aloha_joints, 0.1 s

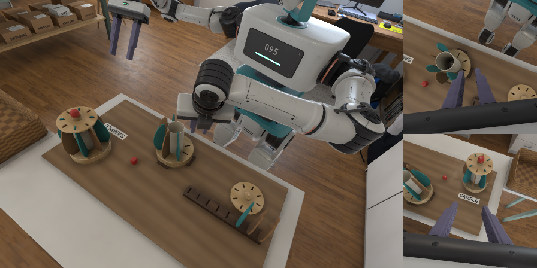R joints 50 76 -17 110 -88 90 3, 482 -375 282, 52 26 -81, 44 -90 0, 56. L joints 96 16 -81 70 -65 97 -77, 468 9 212, -27 -29 -92, -71 71 -1, 24. Torso joints 350. Base. Camera 792 270 656, -53 -41 -75, -70 70 11
[1.673, 0.287, -1.416, 1.225, -1.139, 1.686, -1.347, 0.19, 0.879, 1.334, -0.294, 1.918, -1.539, 1.563, 0.044, 0.44, 0.350, 0.000, 0.000, 0.000]

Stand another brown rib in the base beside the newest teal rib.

[1.708, 0.383, -1.430, 1.286, -1.193, 1.780, -1.508, 0.19, 0.879, 1.334, -0.294, 1.918, -1.539, 1.563, 0.044, 0.44, 0.350, 0.000, 0.000, 0.000]
